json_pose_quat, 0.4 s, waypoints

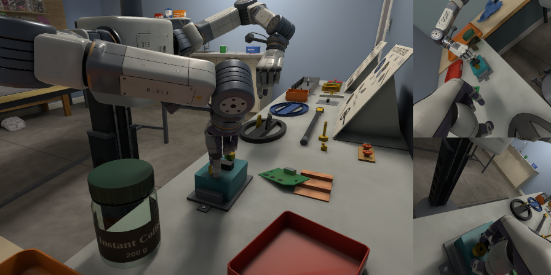R 471 -246 79, 0 -1 -100, -54 84 0, 20, tips 15 22 124, 16 71 125, 7 43 74, -10 41 63, -21 39 59. L 464 125 180, 0 0 -100, 0 100 0, 20, tips 15 -22 124, 15 -71 126, 6 -44 74, -10 -40 66, -22 -39 60. Camera 708 -724 354, -44 82 -35, 88 47 -1
{"right": {"position": [0.471, -0.246, 0.079], "rotation": [0.002, 0.283, -0.959, 0.002], "gripper": 0.020, "thumb": [0.015, 0.022, 0.124], "index": [0.016, 0.071, 0.125], "middle": [0.007, 0.043, 0.074], "ring": [-0.010, 0.041, 0.063], "little": [-0.021, 0.039, 0.059]}, "left": {"position": [0.464, 0.125, 0.180], "rotation": [0.001, 0.000, -1.000, -0.001], "gripper": 0.020, "thumb": [0.015, -0.022, 0.124], "index": [0.015, -0.071, 0.126], "middle": [0.006, -0.044, 0.074], "ring": [-0.010, -0.040, 0.066], "little": [-0.022, -0.039, 0.060]}}

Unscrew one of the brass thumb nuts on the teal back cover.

{"right": {"position": [0.471, -0.245, 0.079], "rotation": [-0.001, -0.140, -0.990, 0.001], "index": [0.015, 0.070, 0.125], "ring": [-0.010, 0.040, 0.065], "little": [-0.021, 0.039, 0.060]}, "left": {"position": [0.463, 0.125, 0.180], "index": [0.015, -0.072, 0.126], "middle": [0.006, -0.044, 0.075], "ring": [-0.010, -0.040, 0.067], "little": [-0.021, -0.039, 0.060]}}
